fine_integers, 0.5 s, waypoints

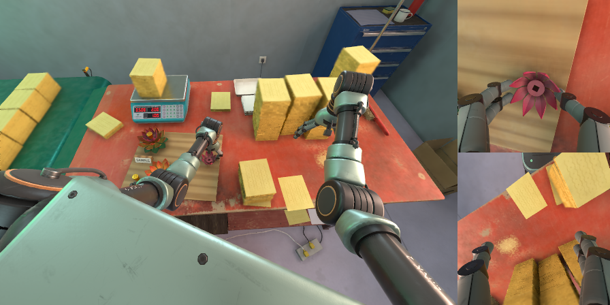R 627 -119 1063, 0 0 -100, 0 100 0, 126, tips 0 -75 146, 12 74 147, -12 74 147. L 524 306 823, -6 14 -99, 35 -92 -15, 65, tips 0 42 146, 12 -40 147, -12 -40 147. Base. Camera 120 28 1607, 50 21 -84, 38 -92 0
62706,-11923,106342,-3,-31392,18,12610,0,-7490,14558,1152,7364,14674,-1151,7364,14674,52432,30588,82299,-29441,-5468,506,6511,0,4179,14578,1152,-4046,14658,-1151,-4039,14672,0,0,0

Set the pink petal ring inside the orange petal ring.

62731,-11934,106330,-6,-31405,26,12610,0,-7487,14560,1151,7360,14675,-1151,7360,14675,52372,30715,83278,-29439,-5467,510,4537,0,2592,14351,1151,-2776,14531,-1151,-2772,14546,2,-12,-1
